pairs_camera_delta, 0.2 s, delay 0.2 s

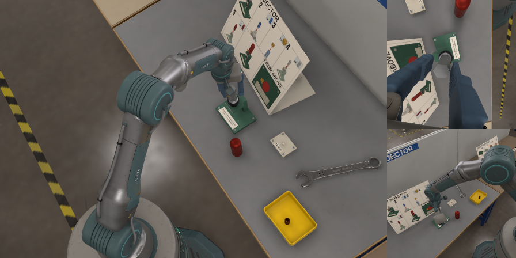R 112 -126 1701, 16 40 90, -99 8 14, 40. Base. Camera 1680, -16 -41 -90

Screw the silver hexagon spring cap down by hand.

position x=+8 y=+7 z=-5 rotation rx=-6.7 ry=-15.4 rz=-34.4 grip=-22 | base forward=+0 left=+0 turn_left=+0.0
